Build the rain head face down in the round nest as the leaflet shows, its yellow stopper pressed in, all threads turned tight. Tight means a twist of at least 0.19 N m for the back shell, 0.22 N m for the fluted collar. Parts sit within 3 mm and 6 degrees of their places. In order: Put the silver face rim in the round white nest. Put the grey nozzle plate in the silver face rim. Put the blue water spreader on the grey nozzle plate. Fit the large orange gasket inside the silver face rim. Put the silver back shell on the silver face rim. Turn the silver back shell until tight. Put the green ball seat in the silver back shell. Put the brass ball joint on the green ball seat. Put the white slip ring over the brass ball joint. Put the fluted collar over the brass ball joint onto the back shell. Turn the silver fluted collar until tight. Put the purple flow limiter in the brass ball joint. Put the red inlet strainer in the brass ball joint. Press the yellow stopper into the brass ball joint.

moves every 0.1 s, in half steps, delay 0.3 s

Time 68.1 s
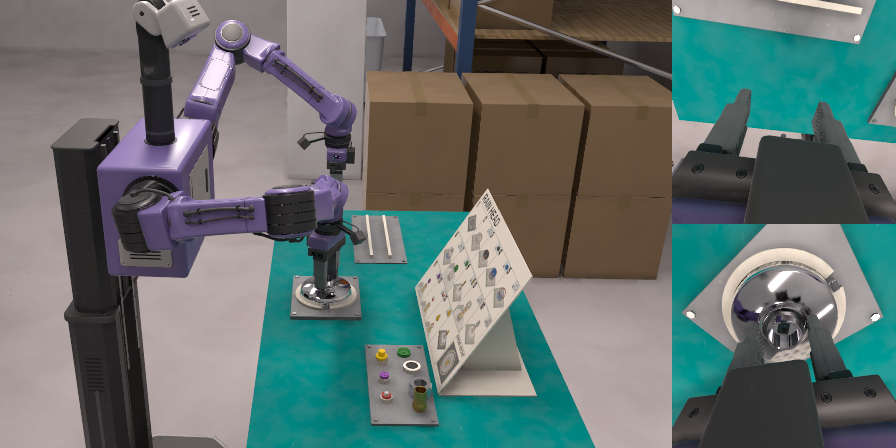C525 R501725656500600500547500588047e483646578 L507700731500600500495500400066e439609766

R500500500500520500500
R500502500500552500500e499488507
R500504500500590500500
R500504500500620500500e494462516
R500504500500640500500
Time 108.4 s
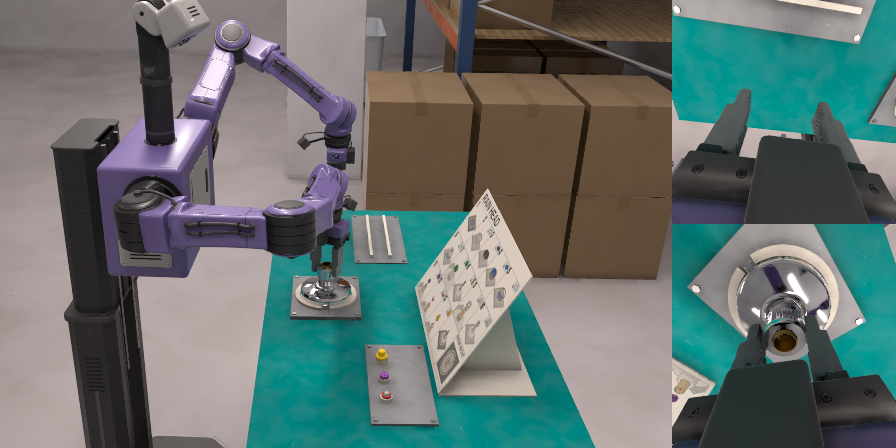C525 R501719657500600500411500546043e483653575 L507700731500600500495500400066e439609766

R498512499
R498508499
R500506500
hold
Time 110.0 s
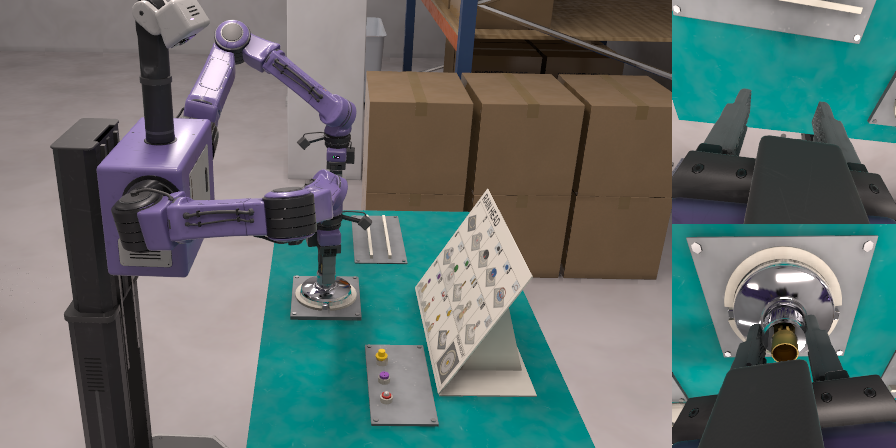C525 R501722656500600500493500600043e483647577 L507700731500600500495500400066e440609766

R498504499500660500500
R498504499500660500500e485446527
R498504499500660500500
R500504500500660500500e480446535
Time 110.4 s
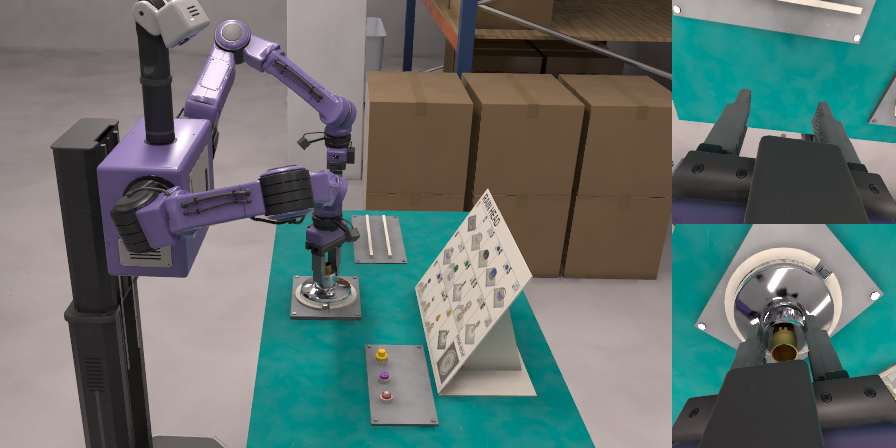C525 R501722656500600500572500569043e482637580 L507700731500600500495500400066e440609766

R500504500500660500500
R500504500500660500500
R500504500500660500500e471444549
R500504500500660500500
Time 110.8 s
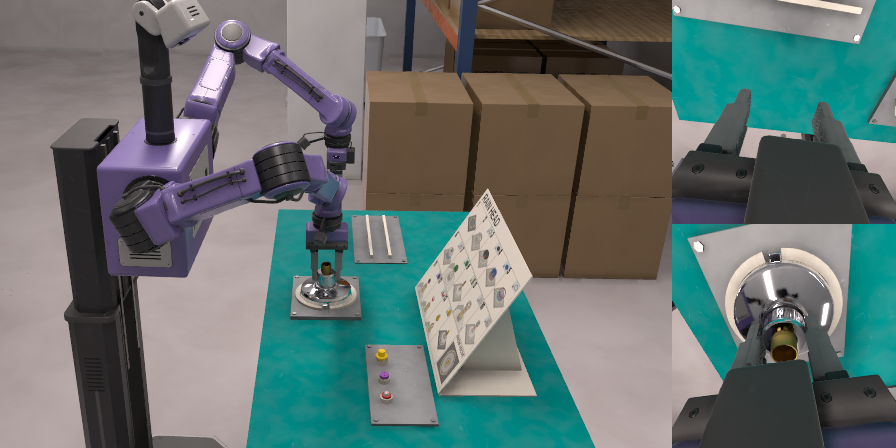C525 R501722656500600500599500490043e479629585 L507700731500600500495500400066e440609766

R500504500500660500500
R500504500500658500500e463452558
R501504498500660500500
R501504498500658500500
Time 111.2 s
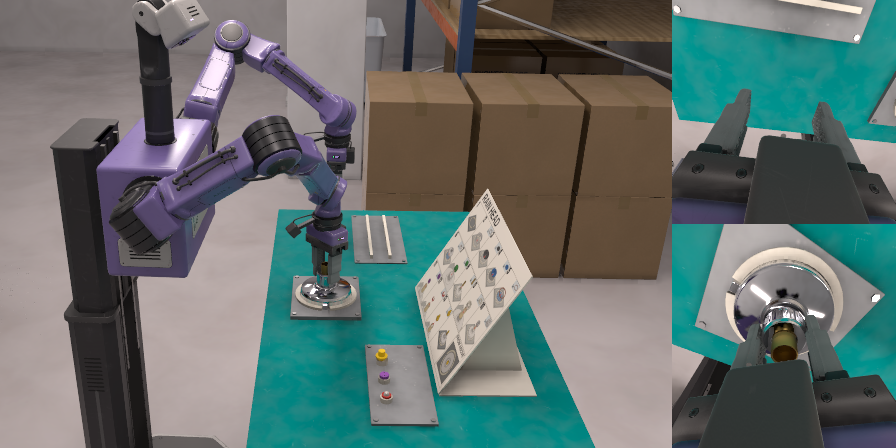C525 R501722656500600500556500417043e475620593 L507700731500600500495500400066e439609766

R501504498500648500500e459468559
R501504498500630500500
R501504498500590500500
hold
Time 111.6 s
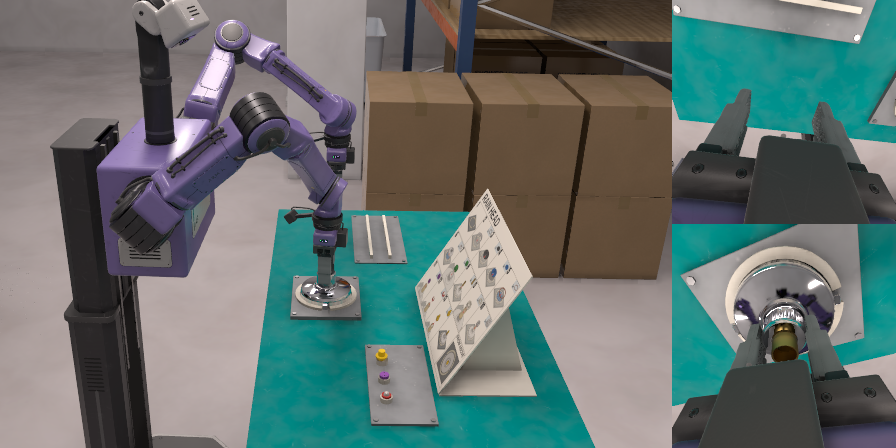C525 R501722656500600500474500403043e468612602 L507700731500600500495500400066e440609766

R501504498498522499500
hold
hold
hold
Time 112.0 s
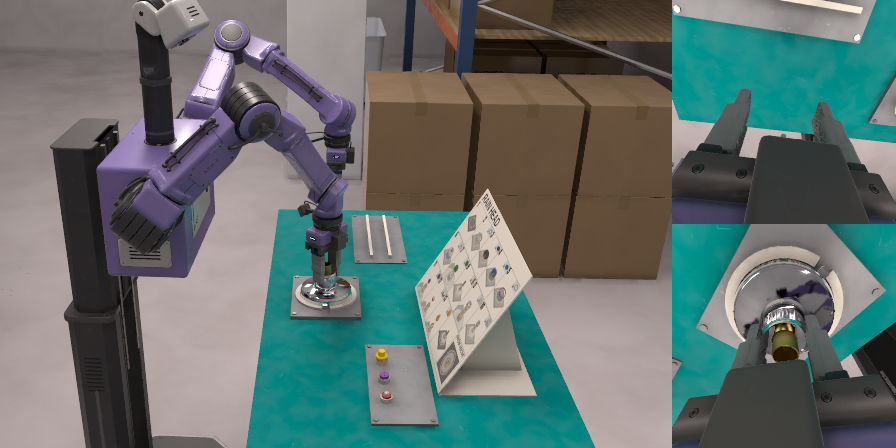C525 R501722656500600500433500426043e464609609 L507700731500600500495500400066e439609766

R501504498500500500511
hold
hold
hold
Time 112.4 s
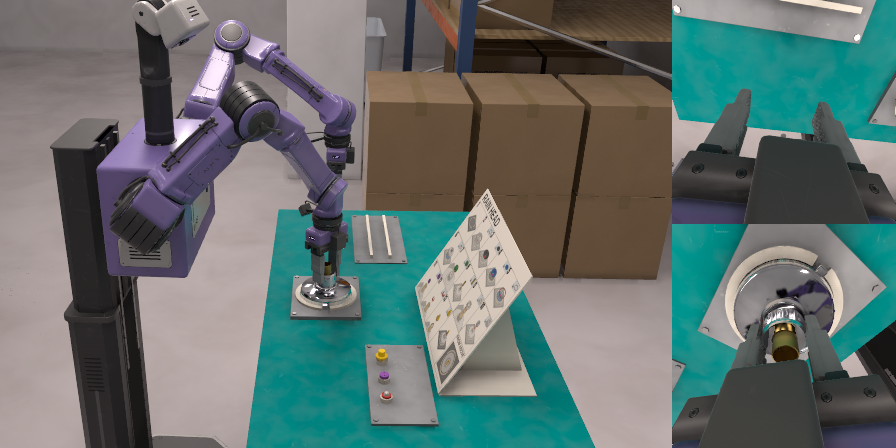C525 R501722656500600500431500428045e463609610 L507700731500600500495500400066e439609766

R498498499500494500500
R498496499500466500500
R498496499500430500500e520510467
R500498500500394500500
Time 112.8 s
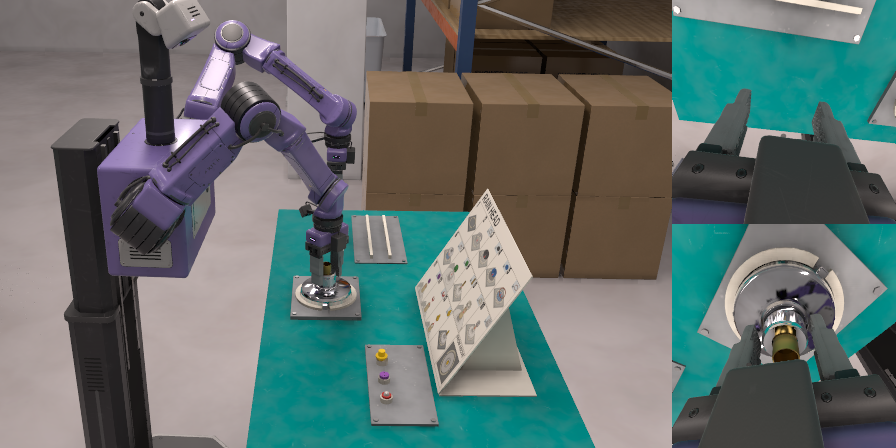C525 R501723656500600500431500428054e464609610 L507700731500600500495500400066e439610766

R500500500500368500500e540530442
R500500500500356500500
R500498500500350500500
R500498500500350500500e540546439
